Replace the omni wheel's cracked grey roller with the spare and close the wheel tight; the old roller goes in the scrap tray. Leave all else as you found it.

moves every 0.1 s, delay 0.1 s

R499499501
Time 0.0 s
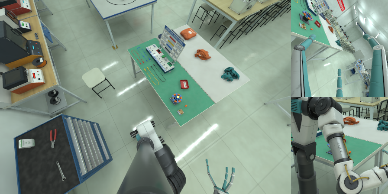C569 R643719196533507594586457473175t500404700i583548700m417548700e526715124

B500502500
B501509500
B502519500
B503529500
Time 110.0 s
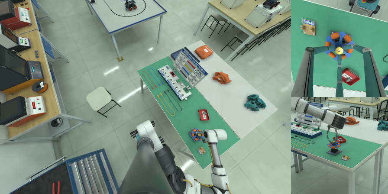C569 R637769250500600500478500597034t500477699i520512700m480512700e612692162

R499498501500428500500
R498499501500429500500e506485499
R499498500500429500500
R499498500500429500500
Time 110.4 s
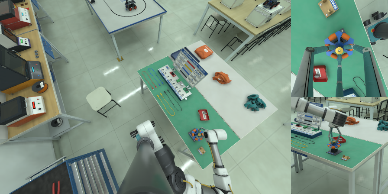C569 R637769250500600500414500550034t500477699i520512700m480512700e614688162

R499498500500429500500
R498499500500429500500
R498499501500429500500
R499499501500429500500
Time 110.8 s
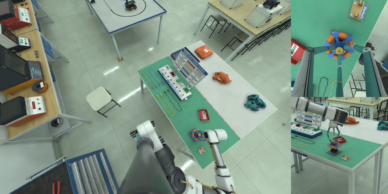C569 R637769250500600500407500462034t500477699i520512700m480512700e616684162

R499499500500432500500
R499498500501451500500
R498499500501473500500
hold
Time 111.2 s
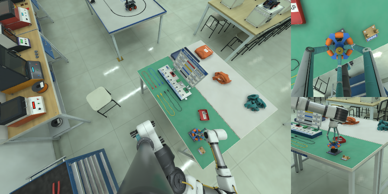C569 R637769250500600500453500412034t500477699i520512700m480512700e616681162

Rt500503500i497498500m503498500
Rt500508500i492495500m508495500
Rt500502499i497498499m503498499
Rt500507497i490494496m510494496
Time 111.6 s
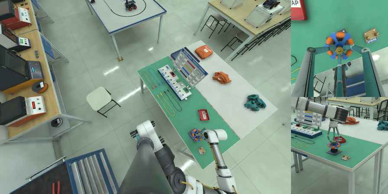C569 R636769250500600500457500410027t500480700i517510700m483510700e616681162

Rt500512496i483490493m515491494
Rt500511497i485492495m512493496
R499498501500504499500t500512497i484491494m514492495
R499498501500522500500
R499498501499544500500i484491494e499502499
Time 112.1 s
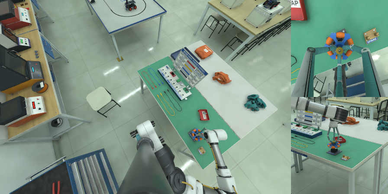C569 R636769250500600500456500410022t500482698i515509699m486508699e616681162

R499498500499561500500i483492494
R498498500499569500500
R498498500500571499500
R498498500500571499500
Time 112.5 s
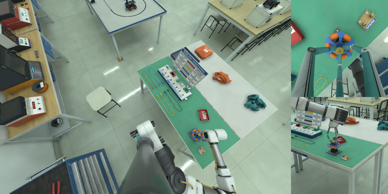C569 R636769250500600500414500449022t500483698i516508699m486509699e616683162

R498498500500571500500
R498498501500571500500
R499498501500572500500i483494494m513490495
R498498501500572500500
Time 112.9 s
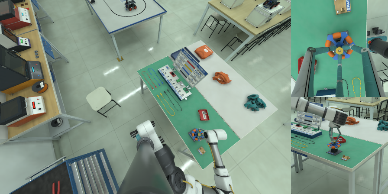C569 R636769250500600500404500527021t500482698i515508699m486509699e614687162

R498498501500571500500e496509500
R498498501500571500500
R499498501500571500500
R499498501500571500500
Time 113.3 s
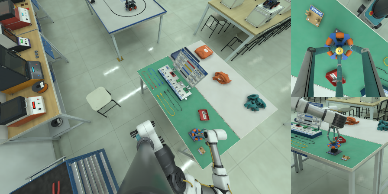C569 R636769250500600500453500588022t500482698i515508699m485508699e613690162

R499498501500571500500
R499498501500571500500
R499498501500572500500e494511501
R499498501500572500500t500513496i481492493m517489493
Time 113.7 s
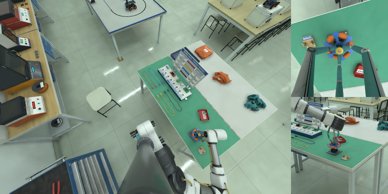C569 R636769250500600500522500597022t500482699i515508699m485508699e611695162

R498498501500571500500t500511496i484493494m515491494
R498498501500571500500
R498499500500571500500
R499498500500571500500t500512497i483493494m516489494
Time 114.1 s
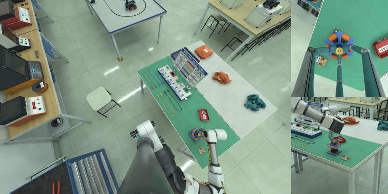C569 R636770250500600500591500542021t500483698i515508699m485509699e608700163

R499498501500571500500t500510497i484493494m515490494e492515503
R499498500499571500500
R498498500499572500500
R498498500500572500500
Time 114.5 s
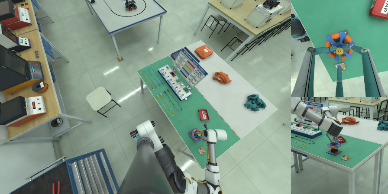C569 R637770250500600500593501463021t500483698i515508699m485509699e605705165

R498499500500571500500
R498498501500567499500t500511496i482493493m516489493e487518506
R498498501499549500500
Rt500513496i479492492m518487492
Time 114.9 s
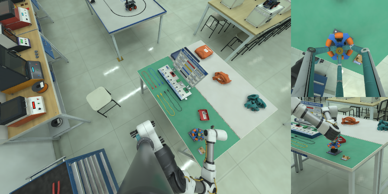C569 R637769250499600501546501411021t500483698i515508699m485509699e601712167

Rt500514496i478490492m519486492
R498498500t500516495i476489490m522485490
hold
R498498500500500499500
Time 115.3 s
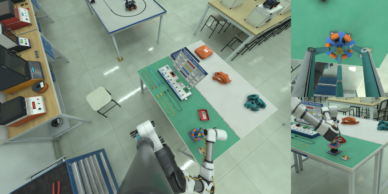C569 R637770250499600500514500401021t500483698i515509699m486509699e600714168

hold
hold
hold
R498498500500477500500t500508498i488495496m511492496
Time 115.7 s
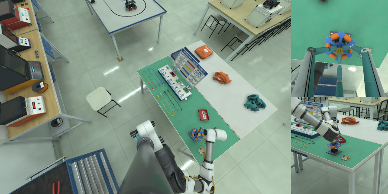C569 R637770250500600500514500401021t500483698i515508699m486509699e600714168

R498498500500455500500t500500501i500500501m500500501
R498498500500436500500t500499500i501500500m499501500
R498498501500431500500t500499500i502500500
R499499500500429500500t500498499i502500499m499502499e513477490
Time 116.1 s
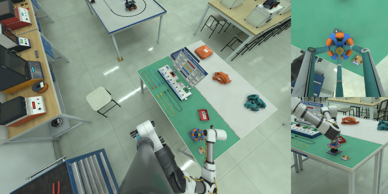C569 R637770250500600500559500419025t500482699i516510700m483509699e602711166

R499499501500429500500t500497500m499502500
R499499500500429500500t500499500i501500500m498501500
R499499501500429501500t500499500i502501500m498501500
R499499500500429501500t500498500i502502500m498501500
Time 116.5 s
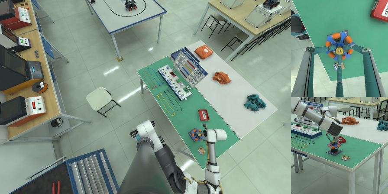C569 R637770250500600500599500487029t500479698i518510699m482511699e606704164

R499498500500429500500t500498501i502501500m498501500
R498499500500429500500t500498501
R498498501500429500500
R499499501500429500500e508483496
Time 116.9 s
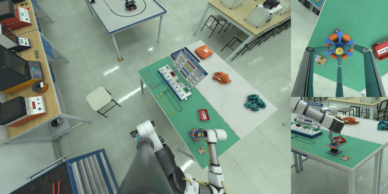C569 R637770250500600500577500563033t500477699i520511699m480512699e609699163

R499499501500429500500i501501500
R499498500500429500500
R498498500500429500500
R498499500500429500500
